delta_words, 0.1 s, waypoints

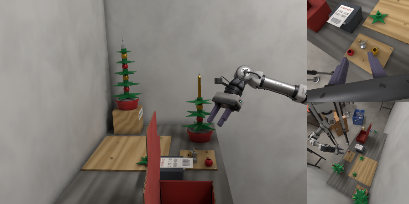R 220 366 1136, -58 70 -41, -58 0 81, 44. Base. Camera 512, -1 24 97, 100 4 0

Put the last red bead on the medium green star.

R left 21 down 55 near 51 ccw 4 B500500500
